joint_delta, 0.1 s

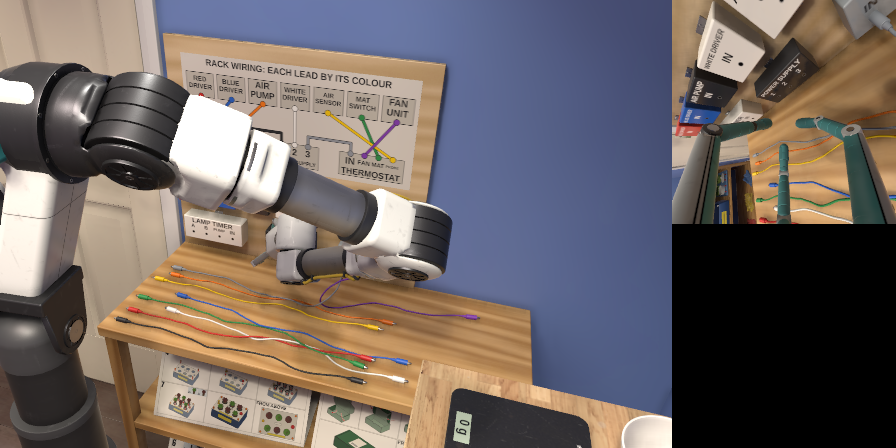R joints 36 60 -85 103 -10 -22 -98, 585 -192 881, 67 37 -65, -62 -21 -76, 42, tips 0 -27 199, 23 14 199, -24 14 200. Torso joints 515. Base. Camera -521 -507 1629, 86 12 -50, 17 -99 4

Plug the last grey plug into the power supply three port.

R597437405468566550423501t500500499i501500500m500500500 B500500500
